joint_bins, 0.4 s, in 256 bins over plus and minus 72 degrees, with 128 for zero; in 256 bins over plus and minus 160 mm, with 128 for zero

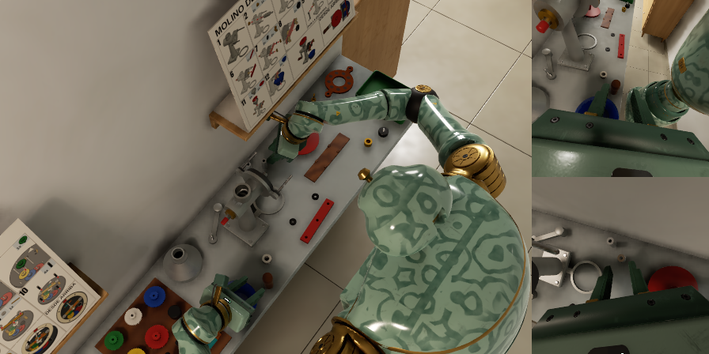R joints 64 40 -57 107 -154 93 -2, 565 -152 879, 40 25 -88, 50 -87 -2, 29. L joints 41 76 -43 129 -81 63 -75, 366 182 934, -1 -79 -61, -100 1 0, 39. Torso joints 268. Base. Camera -12 465 2315, 34 -34 -88, -79 -61 -7

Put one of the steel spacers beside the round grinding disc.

131 127 122 124 130 122 131 68 128 128 128 128 128 128 128 90 128 128 128 128
